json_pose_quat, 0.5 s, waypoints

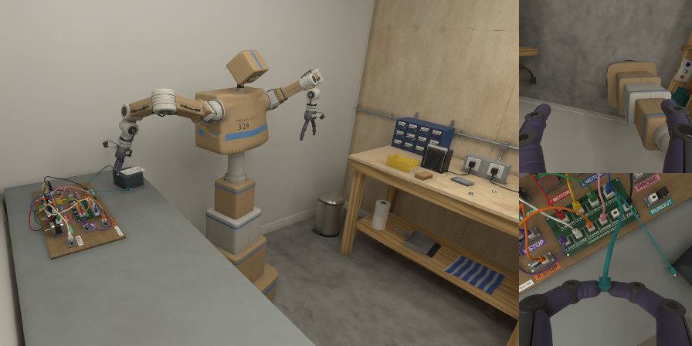R -181 -643 178, -23 -22 -95, -67 74 0, 6, tips 0 -13 130, 0 10 131. L 313 262 295, 0 0 -100, 0 -100 0, 126, tips 0 75 146, 0 -74 147. Base. Camera 1184 -1415 814, -54 75 -38, 80 60 6
{"right": {"position": [-0.181, -0.643, 0.178], "rotation": [0.150, 0.355, -0.921, 0.060], "gripper": 0.006, "thumb": [0.000, -0.013, 0.130], "index": [0.000, 0.010, 0.131]}, "left": {"position": [0.313, 0.262, 0.295], "rotation": [0.000, -1.000, -0.001, 0.001], "gripper": 0.126, "thumb": [0.000, 0.075, 0.146], "index": [0.000, -0.074, 0.147]}, "base": [0.000, 0.000, 0.000]}

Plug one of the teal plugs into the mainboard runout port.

{"right": {"position": [-0.068, -0.609, 0.135], "rotation": [-0.059, 0.463, -0.881, -0.084], "gripper": 0.000, "thumb": [0.000, 0.003, 0.119], "index": [0.000, -0.015, 0.111]}, "left": {"position": [0.313, 0.262, 0.294]}}
